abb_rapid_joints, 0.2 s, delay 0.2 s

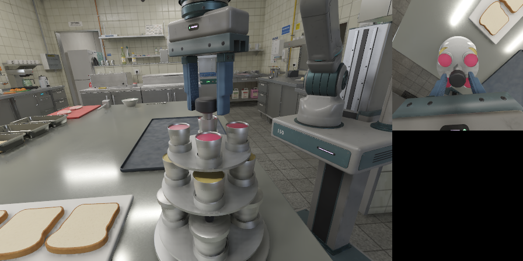R joints -25 37 -3 65 2 77 -6, 619 247 1109, 0 1 -100, 48 -88 0, 50. Torso joints 544. Camera 728 522 1170, -29 -90 -33, -95 32 -5
MoveAbsJ [-25.4,37.4,-3.0,65.5,2.2,77.0,-6.1], vmax, fine, tool0;
g_MoveTo 50.1;
Set_torso [544.4];

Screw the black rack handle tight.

MoveAbsJ [-20.3,37.4,6.1,65.8,-3.4,76.7,-55.1], vmax, fine, tool0;
Set_torso [545.3];
